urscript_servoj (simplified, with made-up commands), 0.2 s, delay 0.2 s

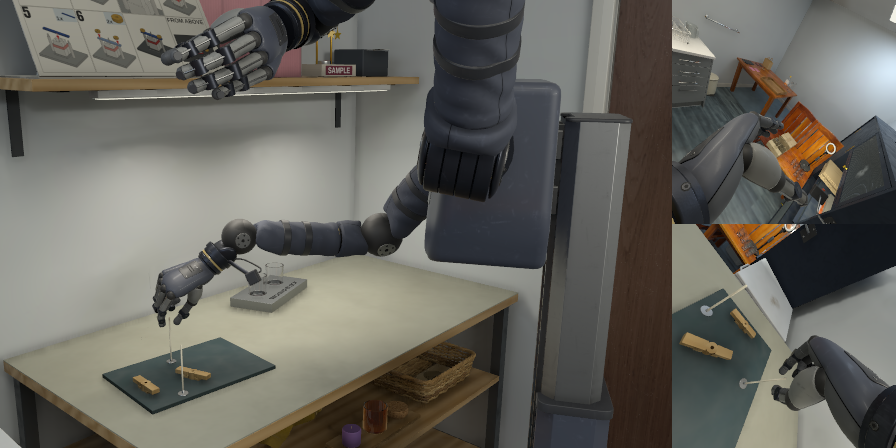R joints 35 19 -41 78 35 -45 -32, 656 -83 100, 42 -11 -90, 52 84 14, 9, tips 15 29 124, 15 62 126, 6 43 74, -10 40 66, -21 39 59. L joints 9 139 23 138 -96 110 14, 365 414 614, 77 50 -39, 55 -83 3, 96, tips 15 12 123, 21 -106 124, 4 -106 125, -13 -107 122, -28 -104 102. Torso joints 821. Base. Camera 23 1093 609, 23 -95 -23, -97 -24 1
right: servoj([0.6161, 0.3254, -0.7186, 1.3682, 0.6093, -0.7901, -0.5535])
right: rq_move(230)
right: set_thumb([0.015, 0.029, 0.124])
right: set_index([0.015, 0.062, 0.126])
right: set_middle([0.006, 0.043, 0.074])
right: set_ring([-0.010, 0.040, 0.066])
right: set_little([-0.021, 0.039, 0.059])
left: servoj([0.1506, 2.4230, 0.4066, 2.4152, -1.6766, 1.9114, 0.2443])
left: rq_move(0)
left: set_thumb([0.015, 0.012, 0.123])
left: set_index([0.021, -0.106, 0.124])
left: set_middle([0.004, -0.106, 0.125])
left: set_ring([-0.013, -0.107, 0.122])
left: set_little([-0.028, -0.104, 0.102])
set_torso([0.821])
set_base([0.000, 0.000, 0.0000])

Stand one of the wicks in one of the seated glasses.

right: rq_move(255)
right: set_thumb([0.015, 0.035, 0.124])
right: set_index([0.016, 0.056, 0.125])
right: set_middle([0.005, 0.043, 0.074])
right: set_ring([-0.010, 0.041, 0.066])
right: set_little([-0.021, 0.040, 0.059])
set_base([0.000, 0.000, 0.0001])
